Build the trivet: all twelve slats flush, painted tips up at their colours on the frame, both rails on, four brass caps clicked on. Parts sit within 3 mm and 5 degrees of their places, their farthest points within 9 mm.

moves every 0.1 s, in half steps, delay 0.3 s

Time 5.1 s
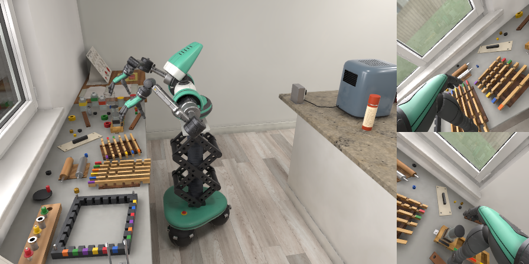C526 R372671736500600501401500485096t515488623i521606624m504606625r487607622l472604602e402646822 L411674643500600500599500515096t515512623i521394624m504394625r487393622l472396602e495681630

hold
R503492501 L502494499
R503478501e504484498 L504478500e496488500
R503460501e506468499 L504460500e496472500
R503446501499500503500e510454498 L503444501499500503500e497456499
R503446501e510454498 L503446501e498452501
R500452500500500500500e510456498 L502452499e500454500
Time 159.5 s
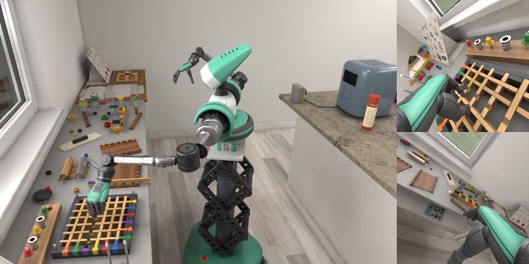C526 R476659756500600500400500502096t515488623i521606624m504606625r487607622l472604602e568659766 L395720507500600499541501591009t515470625i515436626m507458571r490459562l478460557e491663522

L502500565502568499500
L502502565503568501500r500501501
L502502565503568501500
L503500567502566499500
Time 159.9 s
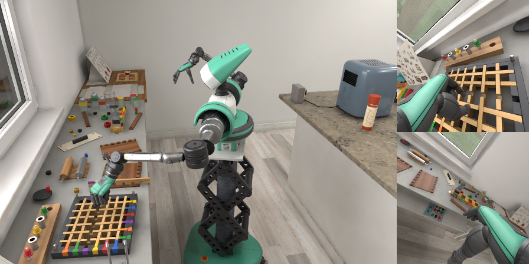C526 R476659756500600500400500502096t515488623i521606624m504606625r487607622l472604602e568659766 L395720521501600499579500561009t515470625i515436626m507457573r490459565l479461559e499658519

L503500567502566499500
L502500565502568499500
L502500565502568499500
L500500566502568499500
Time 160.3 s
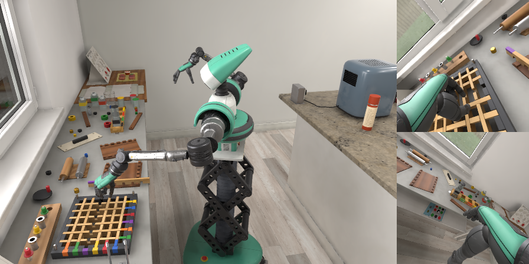C526 R476659756500600500400500502096t515488623i521606624m504606625r487607622l472604602e568659766 L396720535501600500599500516009t515470625i515436626m506457574r490460566l479461559e502655518

L501500568500568500500
L503500567500568500500
L503500567502568499500
L503500567502568499500
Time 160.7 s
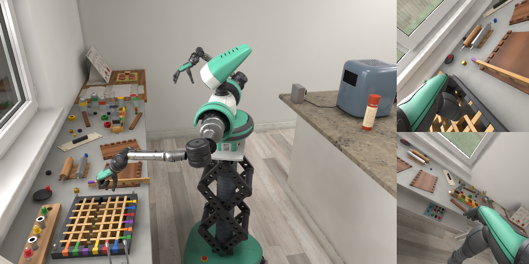C526 R476659756500600500400500502096t515488623i521606624m504606625r487607622l472604602e568659766 L397720549501600500595499468009t515470625i515436626m506457574r490460566l479461559e500657518

L503500567502568499500e450526521
L503500567500568500500e450528526
L503498567500568500500e440528532
L506508564500566500500
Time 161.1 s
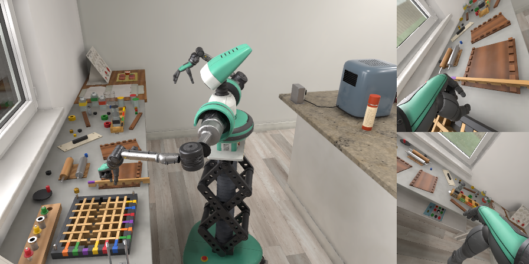C526 R476659756500600500400500502096t515488623i521606624m504606625r487607622l472604602e568659766 L398720563501600500568499427009t515470625i515436626m506457574r490460566l479461559e492663521

L502522552500552500500
L501538535500536500500
L501530517500518500500
L502512504500506500500
